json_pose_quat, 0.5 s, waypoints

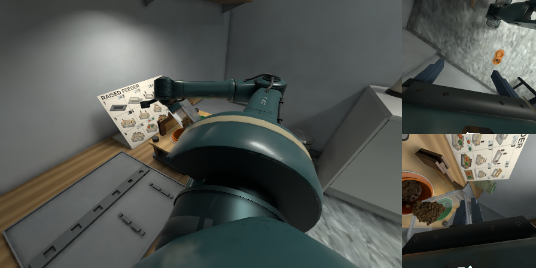R 357 -613 258, 34 -74 -58, 67 -24 70, 12. L 242 410 275, 1 0 -100, -98 -18 -1, 110. Base. Head -73 37. Camera 55 -83 539, 24 -76 -60, -95 -30 0
{"right": {"position": [0.357, -0.613, 0.258], "rotation": [0.457, 0.787, 0.413, -0.022], "gripper": 0.012}, "left": {"position": [0.242, 0.410, 0.275], "rotation": [0.003, -0.767, 0.642, -0.002], "gripper": 0.110}, "base": [0.000, 0.000, 0.000], "head": [-1.268, 0.648]}

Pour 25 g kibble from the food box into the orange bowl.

{"right": {"position": [0.356, -0.618, 0.257], "rotation": [0.454, 0.789, 0.414, -0.020], "gripper": 0.000}, "left": {"position": [0.241, 0.410, 0.275]}, "base": [0.000, -0.001, 0.001], "head": [-1.257, 0.648]}
